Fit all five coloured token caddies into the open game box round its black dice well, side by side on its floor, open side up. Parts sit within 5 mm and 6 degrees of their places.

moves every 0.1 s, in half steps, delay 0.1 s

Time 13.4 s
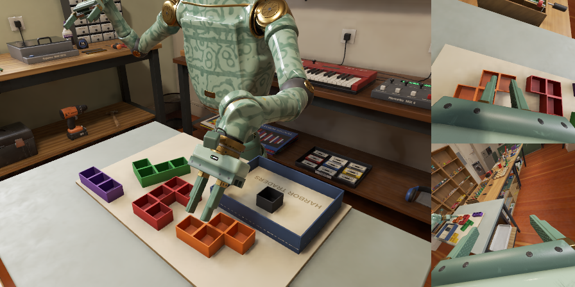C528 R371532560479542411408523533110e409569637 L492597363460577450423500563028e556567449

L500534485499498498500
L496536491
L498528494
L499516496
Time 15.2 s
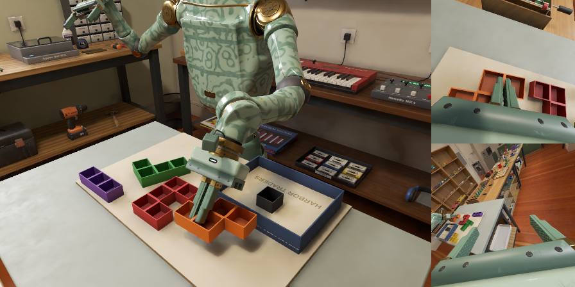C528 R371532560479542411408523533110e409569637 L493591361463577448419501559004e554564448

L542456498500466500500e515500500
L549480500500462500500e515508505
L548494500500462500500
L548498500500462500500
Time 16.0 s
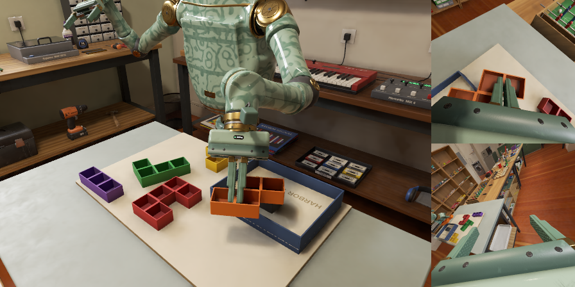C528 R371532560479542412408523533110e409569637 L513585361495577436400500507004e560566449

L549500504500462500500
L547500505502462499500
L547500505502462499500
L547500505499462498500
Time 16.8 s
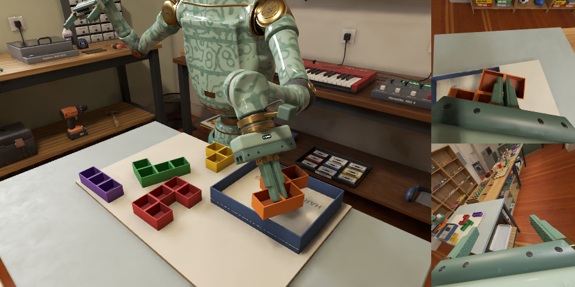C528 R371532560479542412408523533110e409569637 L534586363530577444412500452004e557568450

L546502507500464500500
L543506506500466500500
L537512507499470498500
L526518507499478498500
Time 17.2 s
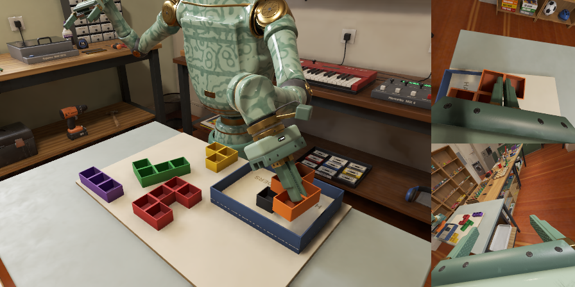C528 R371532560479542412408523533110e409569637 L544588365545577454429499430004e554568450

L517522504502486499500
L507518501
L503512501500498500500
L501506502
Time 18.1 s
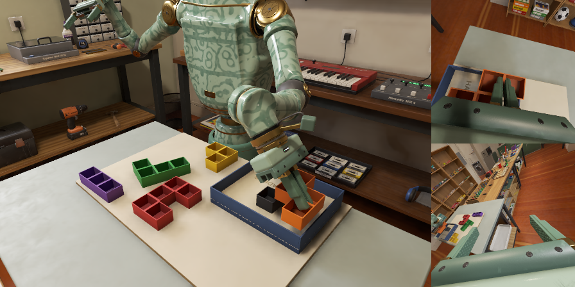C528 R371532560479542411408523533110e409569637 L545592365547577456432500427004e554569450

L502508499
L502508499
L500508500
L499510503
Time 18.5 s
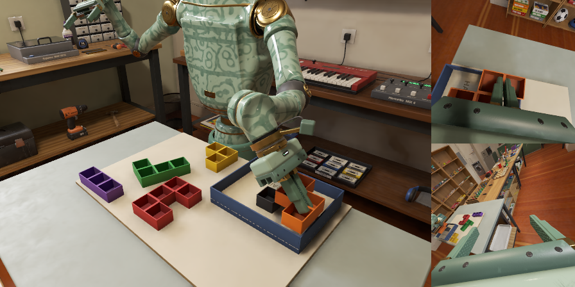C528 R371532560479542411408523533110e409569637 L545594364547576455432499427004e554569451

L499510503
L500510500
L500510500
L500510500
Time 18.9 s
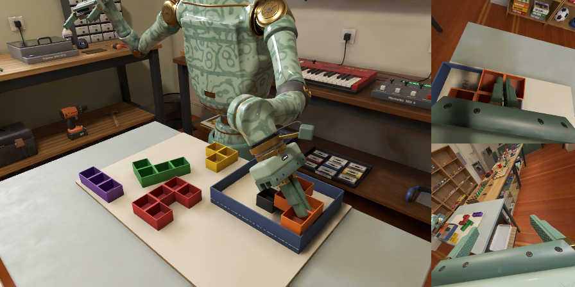C528 R371532560479542412408523533110e409569637 L545597364547576455432499427004e554570451

L500510500
L500510500
L498510501
L498510501
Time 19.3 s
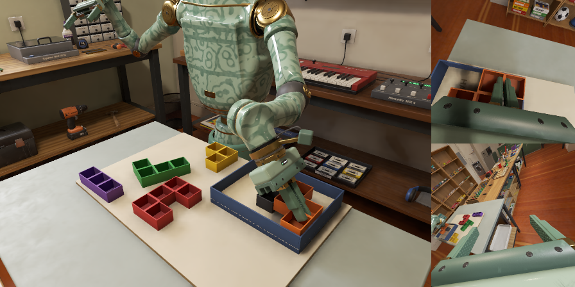C528 R371532560479542411408523533110e409569637 L545599364547576455432499427004e554570451

L500508500
L500510500
L500508500
L500506500
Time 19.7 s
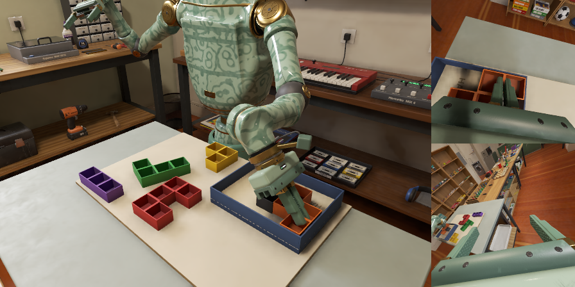C528 R371532560479542412408523533110e409569637 L545602364547576455432499427004e554570451

hold
L501500502
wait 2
L500500500500498500524
hold
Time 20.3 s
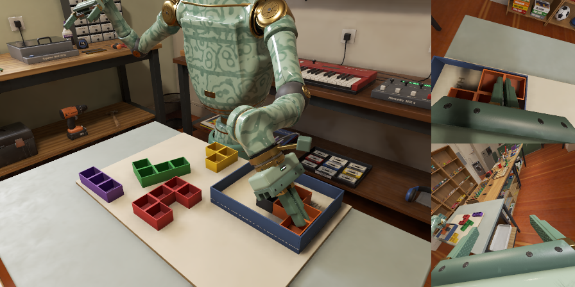C528 R371532560479542411408523533110e409569637 L545602364547576456432499427009e554570451

hold
hold
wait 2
L498476505
L489452511
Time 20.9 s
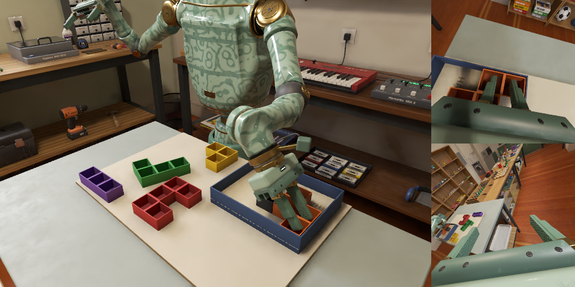C528 R371532560479542412408523533110e409569637 L545602364548576456433499426028e554570451

L470440521499500498500
L450438531
L428454540497500497500
L410474545496498495500
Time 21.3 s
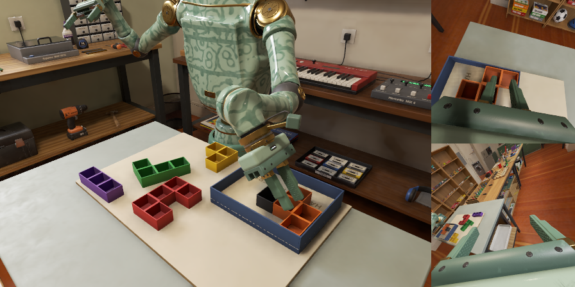C528 R371532560479542412408523533110e409569637 L536589369548575455432499426028e546572452

L402490546495498493500
L400498547495498493500
L398504547495498493500
L400502547495498493500
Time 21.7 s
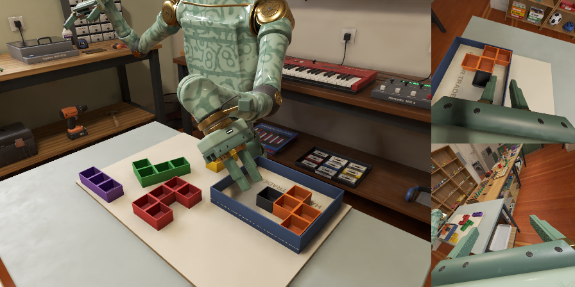C528 R371532560479542412408523533110e409569637 L515587379552571453433499426028e529574457

L400502547495500493500
L400502547495500493500
L400504547495498493500
L402504546496498495500
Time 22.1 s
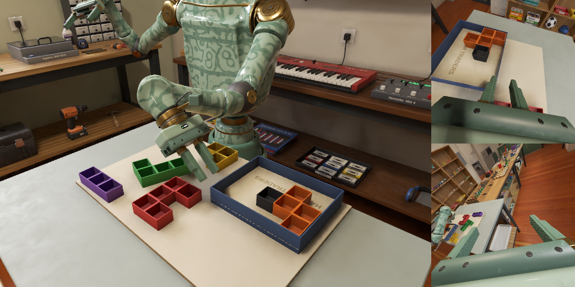C528 R371532560479542412408523533110e409569637 L493588389556567450434500425028e513570464

L408508544496500495500
L422514536496500495500
L447520523497500497500
L470522512
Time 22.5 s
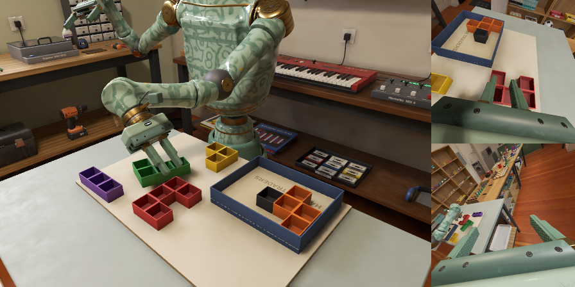C528 R371532560479542412408523533110e409569637 L475591397559563449435500424028e500561468

L488518503
L497512499
L502506499
hold
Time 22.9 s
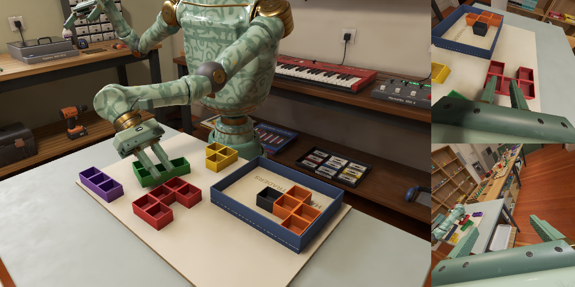C528 R371532560479542412408523533110e409569637 L472594398559562449435500424028e498559469

hold
L506518493498500501500
L512534487
L514542486498500501500
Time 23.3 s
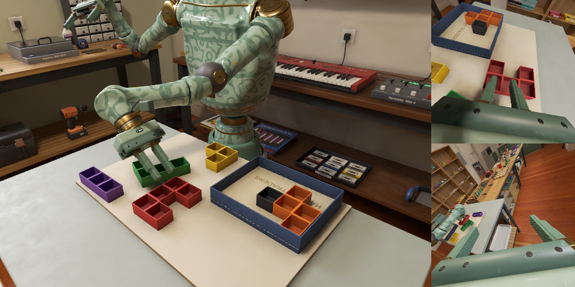C528 R371532560479541411408523533110e409569637 L473597397559562448435499424028e499560468

L511538489
L508528493
L505516496
hold
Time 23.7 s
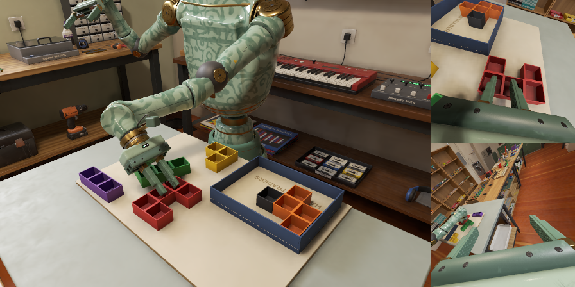C528 R371532560479542411408523533110e409569637 L476604394559562448435498424028e499558468

hold
hold
L501500502500500500472
hold
hold
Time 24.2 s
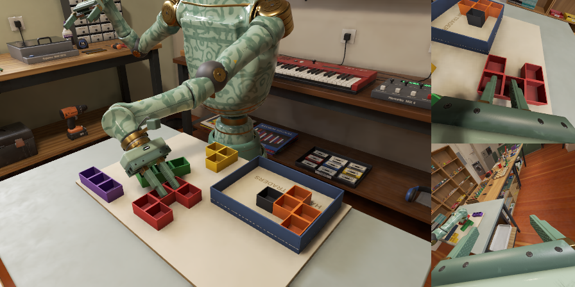C528 R371532560479542411408523533110e409569637 L476605394559562448435498424011e499559468

hold
hold
hold
L500476500
L501450497500502500500
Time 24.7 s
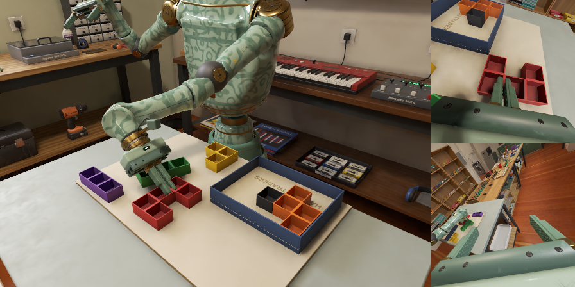C528 R371532560479542412408523533110e409569637 L475602394558562448434498424005e500559467

L511426491498506501500
L526420485497512497500
L543434472496522495500e563544479
L556456462493530494500
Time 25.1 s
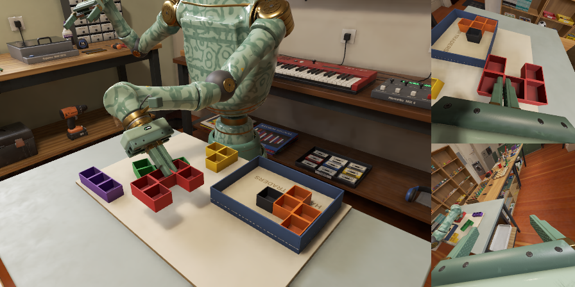C528 R371532560479541411408523532110e409569637 L480588391553561441427498432005e509568465

L562476460493534494500
L562486462492536497500
L561490465492536497500
L563492468493536499500
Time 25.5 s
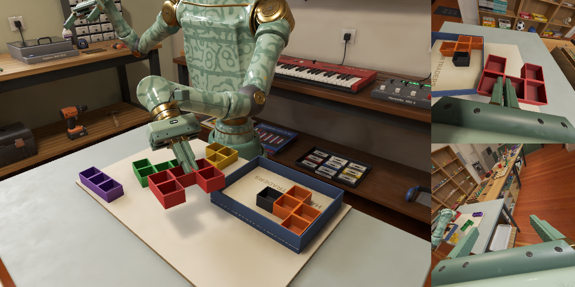C528 R371532560479541411408523532110e409569637 L493585383537556426411498454005e532576459

L562494471495536498500
L561496475495536498500
L562496482496536500500
L563496485498538501500
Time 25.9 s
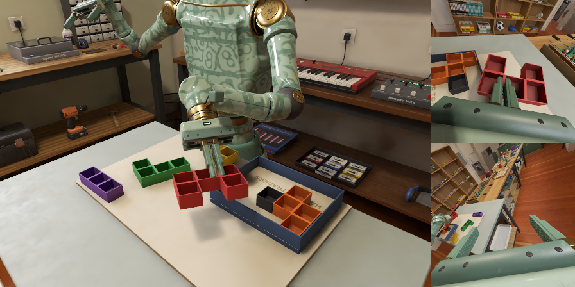C528 R371532560479541411408523532110e409570637 L508584378513553416401499484005e560575455

L567496490500538500500
L567498495500536500500
L568498498501536502500e632406512
L571498504503536501500e623378515
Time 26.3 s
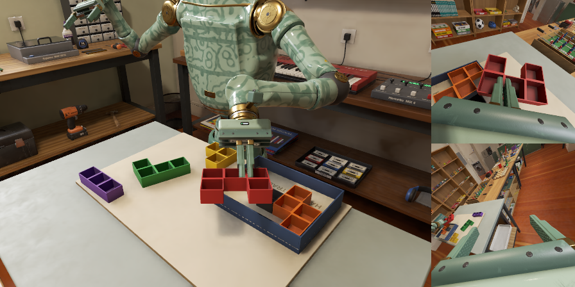C528 R371532560479541411408523532110e409570637 L522585377489553416401499512005e589560456

L570498508502536499500e604348518
L568500514504538499500
L563502518506538498500
L565504523507540497500
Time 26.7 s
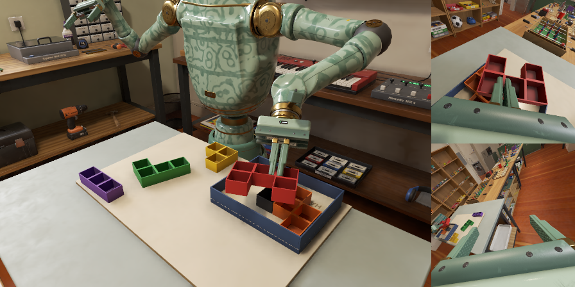C528 R371532560479541411408523533110e409570637 L537585380467556424408500539005e604523459

L571504526509538496500
L577506525509536496500
L572512525507534495500
L564518524505530496500
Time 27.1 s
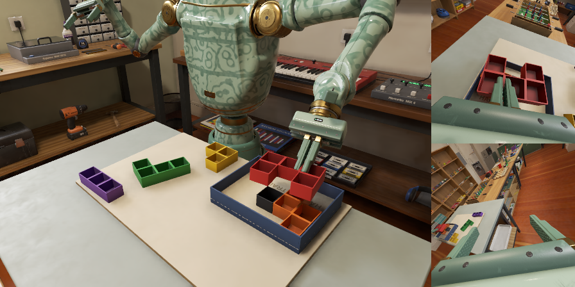C528 R371532560479541411408523532110e409570637 L551587386452561437420499560005e609510467

L543522517503520497500
L523526508501512497500
L510520503501506497500
L503512501
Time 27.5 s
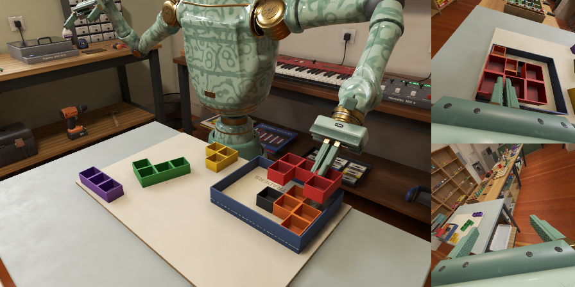C528 R371532560479542411408523532110e409570637 L558592388447563443427500568005e613515470

L500504500
hold
L500500500
hold
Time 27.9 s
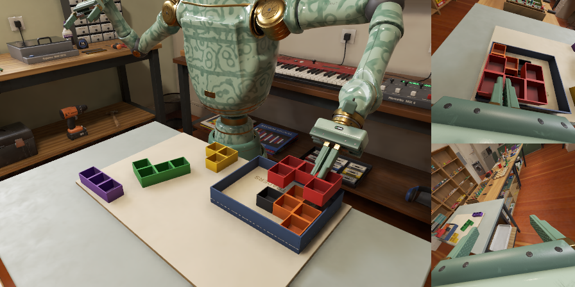C528 R371532560479542411408523533110e409569637 L558593388447563443427500568005e613516470

hold
hold
L503502501
L504506500
L504506499
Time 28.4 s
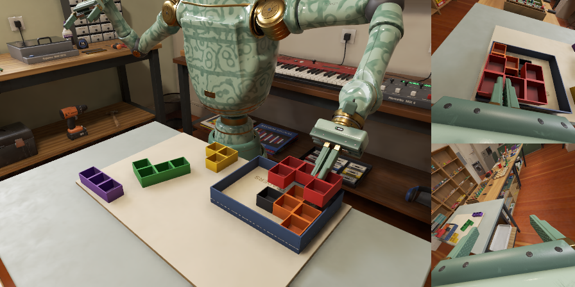C528 R371532560479542411408523533110e409569637 L558594388447563443426500568005e614516470

L502506499
L500508500
L498510501
L500510500
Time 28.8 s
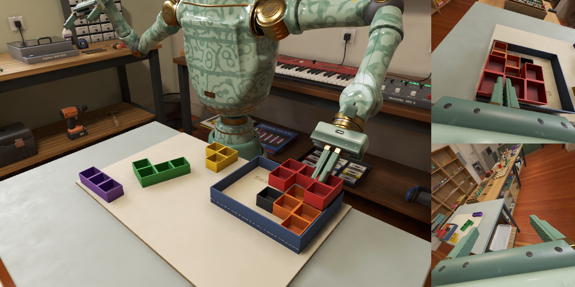C528 R371532560479542411408523533110e409569637 L558596388447563443427500568005e614518470

L500508500
L503510501
L503510501
L500510500
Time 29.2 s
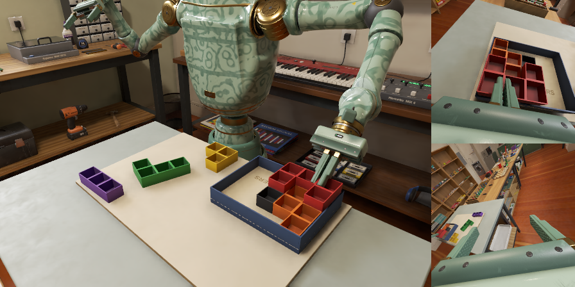C528 R371532560479542411408523533110e409569637 L559598388447563443426500568005e614520470

L500510500
L500510500
L500510500
L502510499
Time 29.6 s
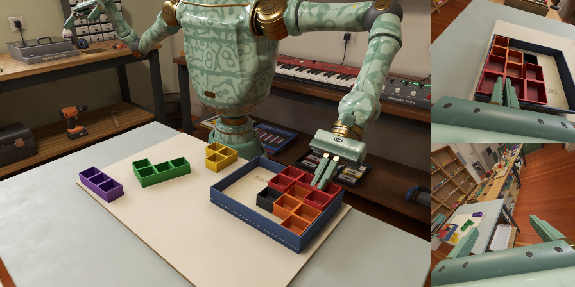C528 R371532560479542411408523533110e409569637 L558601388447563443426500568005e613522469

L500508500
L501508502
hold
L500500500
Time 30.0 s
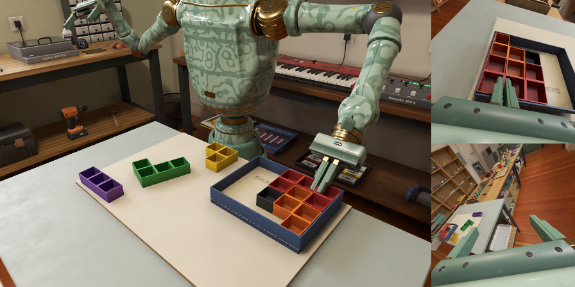C528 R371532560479542411408523533110e409569637 L559603388447563443426500568005e613524469

hold
hold
L501500502498500501523
hold
L500498500500500500500
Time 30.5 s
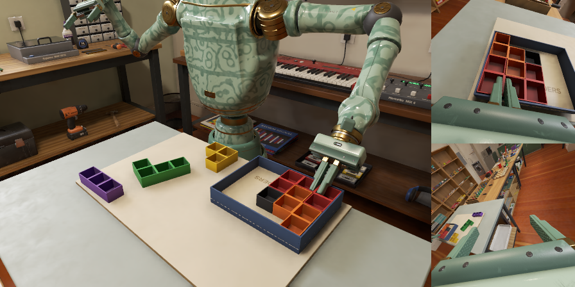C528 R371532560479542411408523533110e409569637 L559603388447563443426500568028e614524469

hold
hold
hold
L505480507
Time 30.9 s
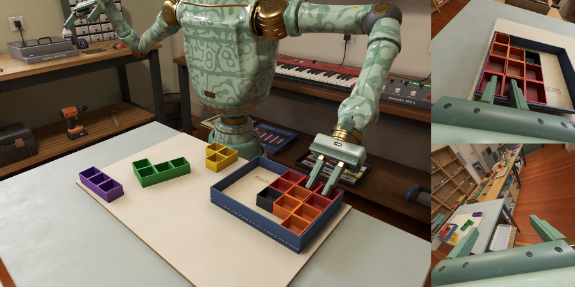C528 R371532560479542411408523533110e409569637 L559603388447563443426500568028e614524469

L507458512
L497438519497500503500
L476428520494500507500
L442438517491500510500
